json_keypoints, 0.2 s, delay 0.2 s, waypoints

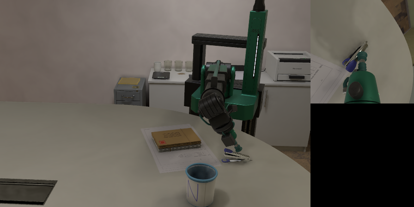R 817 254 43, -28 47 -84, 1 87 49, 40. Camera 1837 384 598, -86 -36 -37, -39 92 0
{"arm": {"points": [850.1, 197.9, 143.5, 816.4, 228.3, 28.4, 817.1, 280.7, 57.7]}}

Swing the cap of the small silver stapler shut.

{"arm": {"points": [834.9, 225.7, 155.2, 818.8, 225.1, 32.5, 816.3, 283.2, 47.3]}}
